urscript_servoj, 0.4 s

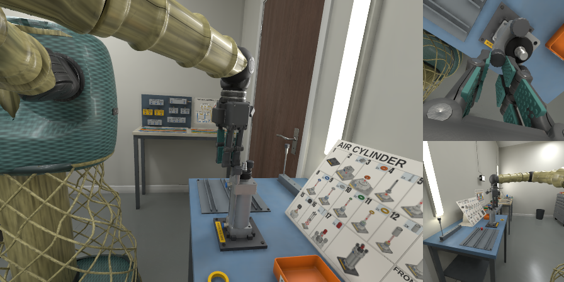R joints 119 72 61 121 97 86 30, 597 -386 220, -1 0 -100, 29 -96 0, 20. Torso joints 711. Base. Camera 471 -862 376, 16 96 -22, 99 -15 6
servoj([2.0855, 1.2612, 1.0709, 2.1191, 1.6973, 1.4961, 0.5197])
rq_move(210)
set_torso([0.711])
set_base([0.000, 0.000, 0.0000])

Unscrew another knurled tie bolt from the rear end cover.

servoj([2.0872, 1.2652, 1.0690, 2.1114, 1.6968, 1.4976, 0.2158])
rq_move(176)
set_base([0.000, 0.000, 0.0004])
